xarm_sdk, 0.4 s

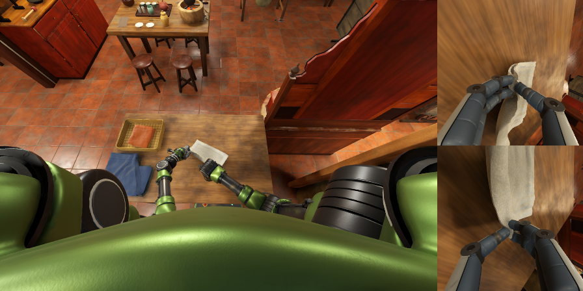R 347 13 877, 50 -29 -82, 71 -40 58, 0, tips 0 -8 145, 12 6 147, -12 6 146. L 459 211 877, 47 -26 -84, 73 -41 54, 0, tips 0 14 144, 12 -2 145, -12 -2 145. Base. Head 0 66. Camera 92 1 1810, 41 0 -91, 0 -100 0
right.set_servo_cartesian([347.1, 12.6, 877.5, 144.6, 0.0, 60.3])
right.set_gripper_position(0)
right.move_thumb(0.0, -8.1, 144.7)
right.move_index(11.5, 5.8, 146.9)
right.move_middle(-11.5, 5.6, 146.0)
left.set_servo_cartesian([459.2, 211.2, 877.0, 147.3, -0.1, 60.7])
left.set_gripper_position(0)
left.move_thumb(0.0, 13.9, 144.4)
left.move_index(11.5, -1.9, 144.7)
left.move_middle(-11.5, -2.0, 144.7)
base.move(0.0, 0.0, 0.0)
head.move(0.0, 65.8)

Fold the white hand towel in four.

right.set_servo_cartesian([306.6, 35.0, 844.6, 144.9, -0.1, 60.4])
right.move_thumb(0.0, 24.7, 123.0)
right.move_index(11.5, -20.8, 131.2)
right.move_middle(-11.5, -19.1, 131.8)
left.set_servo_cartesian([418.7, 233.8, 844.0, 145.4, 0.3, 60.6])
left.move_thumb(0.0, -17.7, 125.2)
left.move_index(11.5, 20.2, 131.2)
left.move_middle(-11.5, 20.3, 131.2)
head.move(0.1, 65.8)
